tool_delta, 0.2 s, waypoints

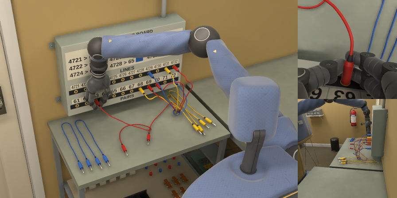R -197 1189 1540, -6 99 11, -84 1 -54, 0, tips 0 -12 174, 15 6 176, -15 11 177. Base. Camera 1312, 2 60 80, 100 -3 0

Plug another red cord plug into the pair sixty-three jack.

R495500496500499500500t500528483i500478488m500475487
